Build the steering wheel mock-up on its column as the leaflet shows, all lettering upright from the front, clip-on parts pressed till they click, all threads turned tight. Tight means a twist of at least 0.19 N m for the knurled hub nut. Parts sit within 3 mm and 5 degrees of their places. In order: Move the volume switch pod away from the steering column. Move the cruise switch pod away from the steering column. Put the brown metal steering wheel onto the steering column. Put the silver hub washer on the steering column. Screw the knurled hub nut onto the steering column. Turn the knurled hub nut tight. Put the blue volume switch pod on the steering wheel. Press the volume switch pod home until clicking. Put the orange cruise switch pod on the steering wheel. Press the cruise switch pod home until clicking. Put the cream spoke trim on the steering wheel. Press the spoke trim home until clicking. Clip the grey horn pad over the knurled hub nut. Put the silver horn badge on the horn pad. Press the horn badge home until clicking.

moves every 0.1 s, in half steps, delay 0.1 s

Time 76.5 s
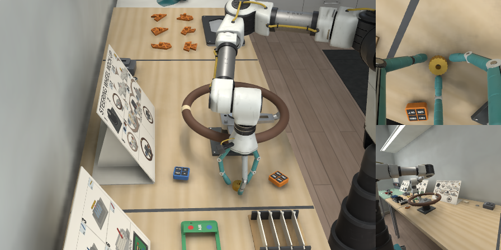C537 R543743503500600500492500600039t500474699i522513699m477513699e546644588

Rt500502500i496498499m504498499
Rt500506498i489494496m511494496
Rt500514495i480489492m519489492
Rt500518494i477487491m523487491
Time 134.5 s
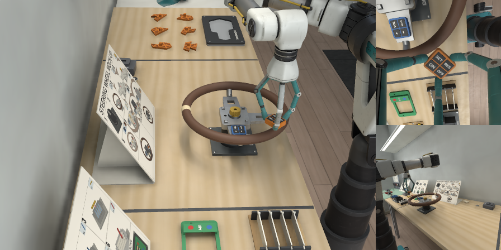C537 R564694525500600500581500442046t500472699i527515699m474515699e539626616

B521439500
B522438500
B522438500
B521440500
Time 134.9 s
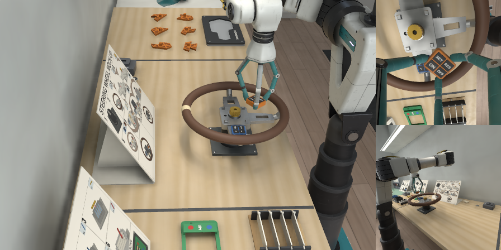C537 R553694552500600500581500442047t500472699i526516699m474515699e527626640

B519443501
B517448501
B515456500
B513465500
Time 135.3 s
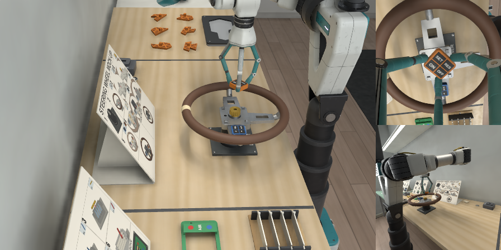C537 R543694576500600499581499442047t500472699i526516699m474515699e517626661

B509474500
B505484500
Rt500509498m517493495
hold
